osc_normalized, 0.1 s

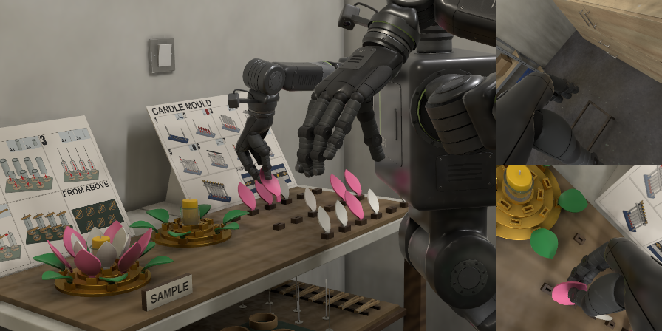R 258 -384 130, -37 24 -90, 62 -66 -43, 0, tips 15 39 124, 24 53 125, 6 53 125, -10 43 56, -22 42 51. L 242 423 317, 0 0 -100, -87 -50 0, 96, tips 15 12 123, 21 -106 124, 4 -106 125, -13 -107 122, -28 -104 102. Base. Camera 436 1410 504, -8 -98 -19, -100 8 -3

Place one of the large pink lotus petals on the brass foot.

[0.044, 0.004, 0.070, 0.005, -0.007, 0.027, 1.00, 0.000, 0.000, 0.000, 0.000, 0.000, 0.000, 0.000, 0.000, 0.000, 0.000, 0.000, 0.000, 0.000, 0.000, 0.000, 0.000, 0.000, 0.000, 0.000, 0.000, 0.000, -1.00, 0.000, 0.000, 0.000, 0.000, 0.000, 0.000, 0.000, 0.000, 0.000, 0.000, 0.000, 0.000, 0.000, 0.000, 0.000, 0.000, 0.000, 0.000]
